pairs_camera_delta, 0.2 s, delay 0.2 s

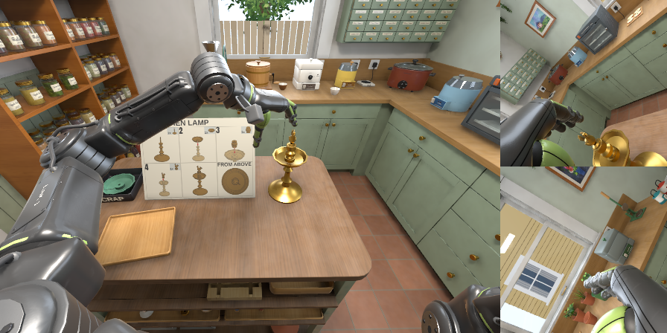R 496 7 123, 74 -49 47, 67 54 -50, 96, tips 15 -12 123, 21 106 124, 4 106 125, -13 107 122, -28 104 102. L 66 -89 519, 18 55 81, -84 52 -17, 96, tips 15 12 123, 21 -104 125, 4 -106 125, -13 -106 121, -28 -101 104. Base. Head 27 38. Camera 1437, 0 -79 -61

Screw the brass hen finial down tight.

done
